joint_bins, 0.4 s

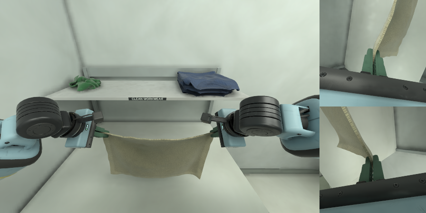R joints 116 53 -87 126 64 -82 -16, 499 -209 1153, 65 3 -76, 76 -1 65, 4. L joints 76 50 -39 126 62 -90 -36, 496 210 1154, 63 -26 -73, -76 0 -65, 3. Torso joints 486. Base. Head 0 26. Camera 146 0 1440, 90 0 -44, 0 -100 0

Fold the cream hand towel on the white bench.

128 129 128 129 128 128 128 14 128 128 128 128 128 128 128 0 128 128 128 128 128 128
